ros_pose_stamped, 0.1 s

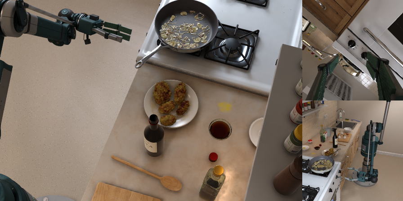R 784 547 868, 67 -75 -2, 56 52 -65, 104. Camera 448 -535 2349, 18 43 -89, 90 -43 -2
pose: {position: {x: 0.7840, y: 0.5465, z: 0.8681}, orientation: {x: 0.050, y: 0.711, z: -0.489, w: 0.503}}
gripper: {position: 0.1045}

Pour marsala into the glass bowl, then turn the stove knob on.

pose: {position: {x: 0.8082, y: 0.5742, z: 0.8481}, orientation: {x: 0.015, y: 0.709, z: -0.494, w: 0.503}}
